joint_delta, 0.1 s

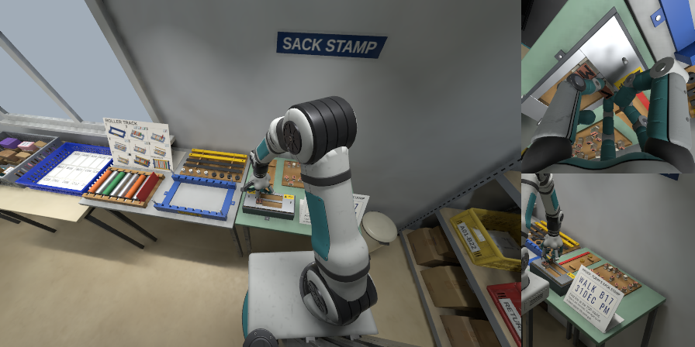R joints -21 31 115 2 34 32, 501 173 94, -1 2 -100, 97 -22 -1, 16, tips 0 -23 147, 26 -9 109, 7 10 147, -7 11 146, -26 -8 108. Torso joints 731. Base. Camera 18 185 851, 62 -2 -78, -3 -100 0

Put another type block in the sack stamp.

R500500500501501500507t500493500i500500500m505507500r495507500l500500500 B500500500
